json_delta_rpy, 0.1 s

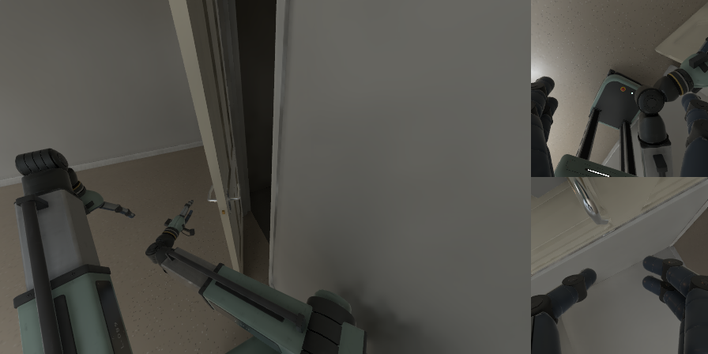R 723 40 1024, 84 -54 -10, 15 40 -91, 48, tips 0 -33 146, 12 32 147, -12 32 147. L 559 271 1200, 1 0 -100, 41 -91 0, 126, tips 0 75 145, 12 -74 147, -12 -74 147. Camera 38 -37 1670, 71 -34 -62, -44 -90 0

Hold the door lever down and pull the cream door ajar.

{"done": true}
